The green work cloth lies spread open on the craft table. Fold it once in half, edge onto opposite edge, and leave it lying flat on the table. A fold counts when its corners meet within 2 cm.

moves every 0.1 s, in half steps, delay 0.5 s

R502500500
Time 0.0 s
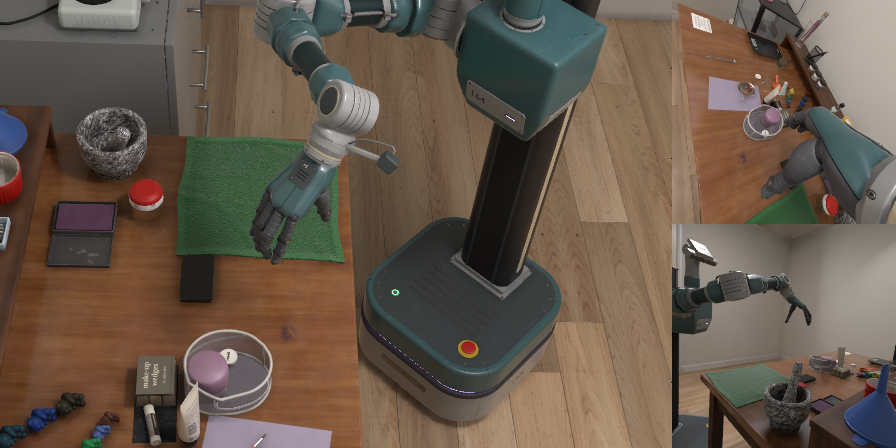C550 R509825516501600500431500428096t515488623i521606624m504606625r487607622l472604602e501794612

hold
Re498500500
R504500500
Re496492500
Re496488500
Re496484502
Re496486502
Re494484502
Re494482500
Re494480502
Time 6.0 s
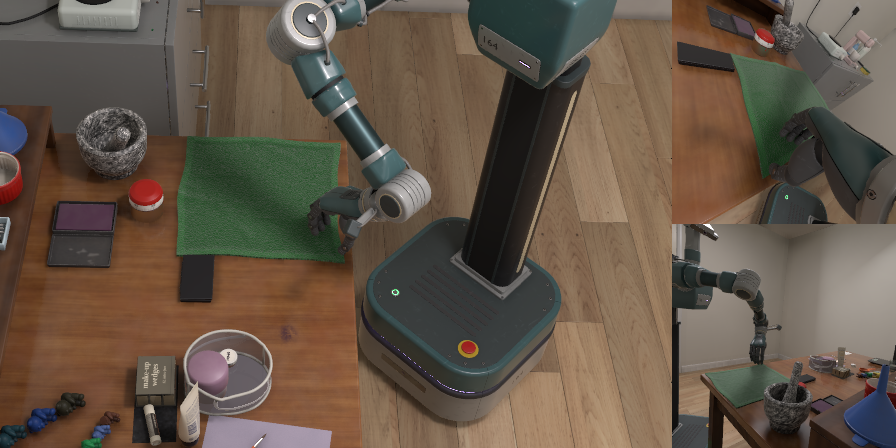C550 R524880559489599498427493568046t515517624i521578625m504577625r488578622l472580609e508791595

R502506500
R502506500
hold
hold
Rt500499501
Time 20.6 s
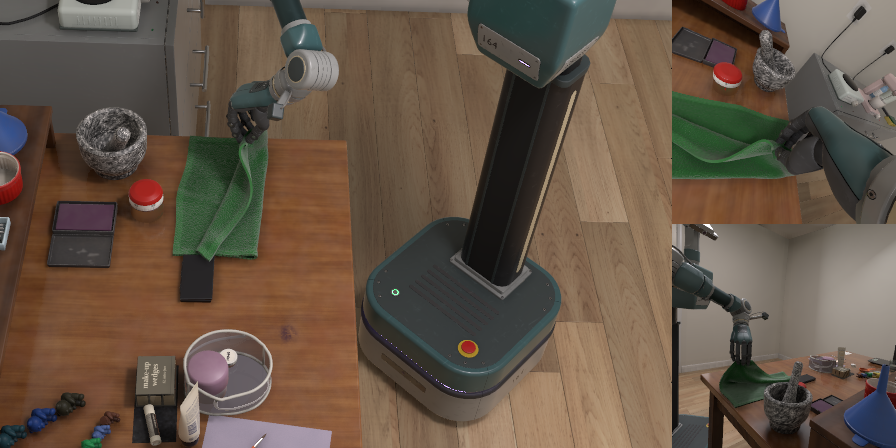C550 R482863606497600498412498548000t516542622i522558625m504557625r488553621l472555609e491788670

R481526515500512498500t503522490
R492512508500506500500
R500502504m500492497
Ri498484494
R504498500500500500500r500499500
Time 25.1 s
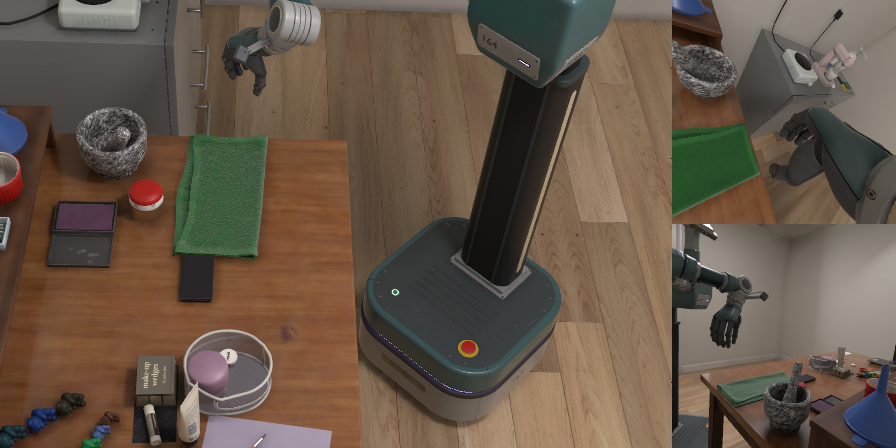C550 R484842621500600500431500572046t515517624i521577625m504577625r487578622l472580609e495782682

done
